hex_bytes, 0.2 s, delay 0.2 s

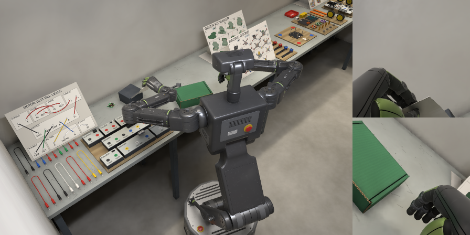R 271 1232 1579, 0 100 -1, -61 1 80, 49, tips 15 16 125, 21 79 126, 4 80 125, -12 82 122, -27 83 109. L -214 1190 1533, -56 64 53, 48 77 -43, 0, tips 15 -45 122, 20 -55 124, 4 -58 124, -12 -56 121, -27 -57 109. Base. Camera 2212, -2 69 72, 100 3 0

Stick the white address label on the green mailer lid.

79B8077FA7F97FD75A80F8007E57FD8008008007FE7F28008007EA8008007F48009EB8BB6F48968BE876FFF800800800800800800800800800800800800800800800800800800
